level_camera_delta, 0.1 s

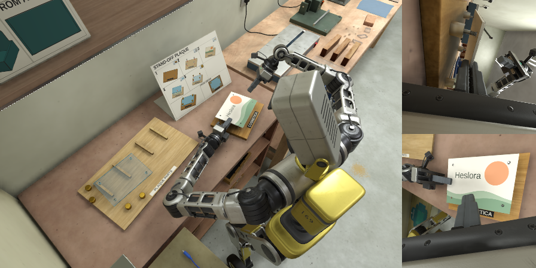R 233 862 883, -53 81 -24, 14 37 92, 0. L 135 975 780, 55 3 83, 1 -100 3, 3. Base. Camera 1030, 0 81 58, 100 0 0

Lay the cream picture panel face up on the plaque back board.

R500500500 L500501500499500501497 B500500500
